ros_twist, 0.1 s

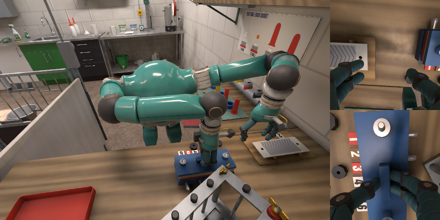R 487 116 85, -1 1 -100, 100 -1 -1, 10, tips 0 -13 145, 12 13 147, -12 13 146. L 459 316 128, -1 1 -100, -1 -100 -1, 69, tips 0 44 145, 12 -42 147, -12 -42 147. Base. Camera 797 -46 552, -80 8 -60, 13 99 -5

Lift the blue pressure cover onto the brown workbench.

right_twist: {linear: {x: -0.001, y: 0.000, z: 0.027}, angular: {x: 0.00, y: 0.00, z: 0.00}}
right_gripper: {position: 0.000}
right_thumb: {thumb_x: 0.000, thumb_y: 0.000, thumb_z: 0.000}
right_index: {index_x: 0.000, index_y: 0.000, index_z: 0.000}
right_middle: {middle_x: 0.000, middle_y: 0.000, middle_z: 0.000}
left_twist: {linear: {x: 0.000, y: 0.000, z: 0.000}, angular: {x: 0.00, y: 0.00, z: 0.00}}
left_gripper: {position: 0.069}
left_thumb: {thumb_x: 0.000, thumb_y: 0.000, thumb_z: 0.000}
left_index: {index_x: 0.000, index_y: 0.000, index_z: 0.000}
left_middle: {middle_x: 0.000, middle_y: 0.000, middle_z: 0.000}
cmd_vel: {linear: {x: 0.000, y: 0.000}, angular: {z: 0.00}}
